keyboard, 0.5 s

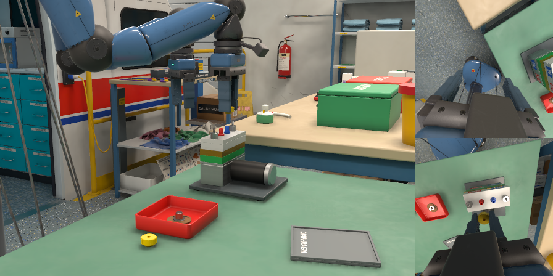R 49 148 1102, 0 100 0, 45 0 90, 25. L -69 169 1334, 3 100 0, 38 -1 -93, 94. Base. Camera 347, 0 20 98, 100 0 0

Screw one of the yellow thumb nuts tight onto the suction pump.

R> d14 f16 w58 q9 x10
